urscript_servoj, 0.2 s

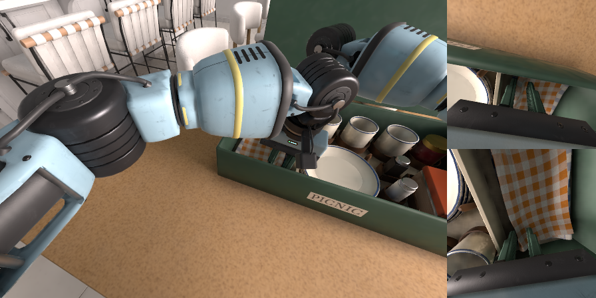R joints 128 29 -89 68 -87 86 -118, 665 -197 41, 6 10 -99, 39 91 11, 22. L joints 129 -12 -90 68 -91 96 -123, 502 -125 41, 4 10 -99, 38 92 10, 22. Torso joints 243. Base. Head 0 48. Camera 242 0 390, 67 0 -74, 0 -100 0
servoj([2.2379, 0.5117, -1.5523, 1.1947, -1.5195, 1.5000, -2.0562]) # right
rq_move(204) # right
servoj([2.2580, -0.2122, -1.5672, 1.1824, -1.5821, 1.6705, -2.1465]) # left
rq_move(204) # left
set_torso([0.243])
set_base([0.000, 0.000, 0.0000])
set_head([-0.0015, 0.8392])

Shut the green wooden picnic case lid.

servoj([2.2351, 0.5133, -1.5529, 1.1959, -1.5194, 1.4990, -2.0566]) # right
servoj([2.2212, -0.2142, -1.5241, 1.1801, -1.6342, 1.7042, -2.1486]) # left
set_torso([0.245])
